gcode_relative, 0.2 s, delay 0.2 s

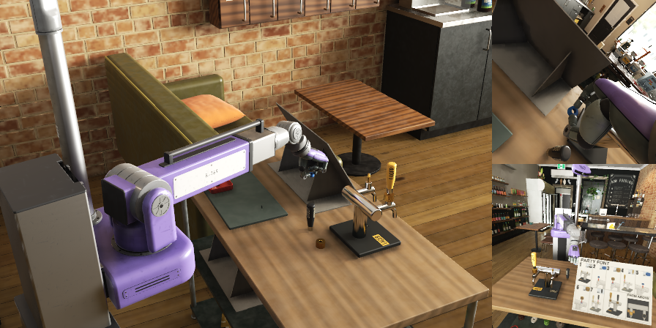R 711 148 945, 0 0 -100, 100 2 0, 0, tips 17 33 104, 18 62 104, 6 33 76, -8 29 69, -17 31 61. Base. Camera -367 -1189 1886, 46 76 -46, 84 -54 -4

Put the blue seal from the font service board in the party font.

G91 G1 X25.2 Y-33.0 Z15.0 A0.0 B-0.1 C-3.3 S0.2
